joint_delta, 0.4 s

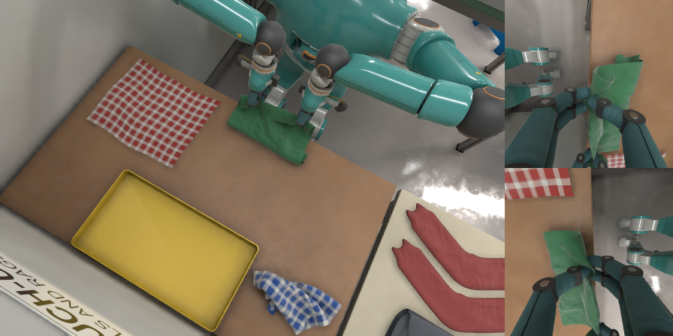R joints 145 62 -91 130 108 -77 -84, 379 -72 871, 8 1 -100, -100 0 -8, 0, tips 0 -5 142, 12 6 144, -12 5 144. L joints 148 61 -92 132 -71 75 98, 365 69 876, 9 -1 -100, 100 -1 9, 0, tips 0 5 142, 12 -6 144, -12 -6 144. Torso joints 312. Base. Camera 823 101 1669, -31 -10 -95, -49 87 7

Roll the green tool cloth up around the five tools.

R478489488534461521541500t500521486i500483491m500483491 L475483483543442471559500t500479487i500517492m500517492 B500500500
